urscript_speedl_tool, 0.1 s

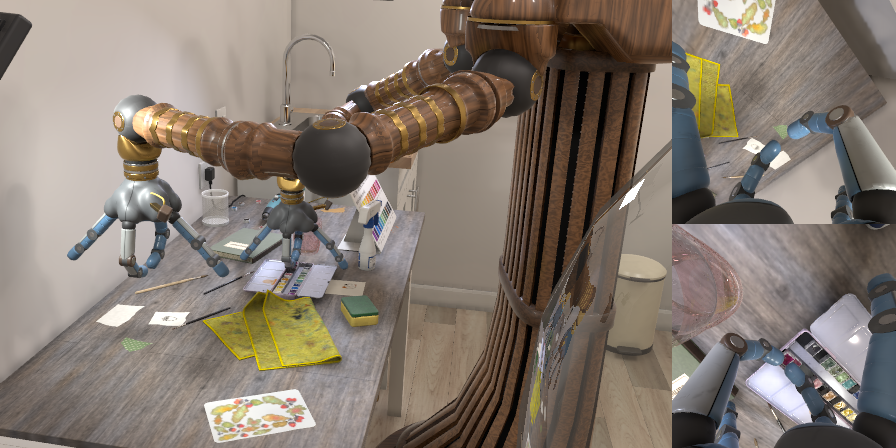R -93 732 1798, 2 100 9, -19 9 -98, 9, tips 0 -14 163, 136 0 165, 0 15 163, -135 0 167. L -332 529 1243, 0 100 0, -21 0 -98, 20, tips 0 20 163, 146 0 157, 0 -20 163, -146 0 157. Base. Camera 749, 1 33 95, 100 -3 0

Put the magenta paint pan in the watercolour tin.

speedl(in_tool([0.000, 0.000, 0.000, 0.00, 0.00, 0.00]), a=5) # right
rq_move(236) # right
set_thumb([0.000, -0.027, -0.001]) # right
set_index([0.016, 0.000, -0.011]) # right
set_middle([0.000, 0.020, -0.003]) # right
set_ring([-0.009, 0.000, -0.011]) # right
speedl(in_tool([0.000, 0.000, 0.000, 0.00, 0.00, 0.00]), a=5) # left
rq_move(228) # left
set_thumb([0.000, 0.000, 0.000]) # left
set_index([0.000, 0.000, 0.000]) # left
set_middle([0.000, 0.000, 0.000]) # left
set_ring([0.000, 0.000, 0.000]) # left
set_base([0.000, 0.000, 0.00])
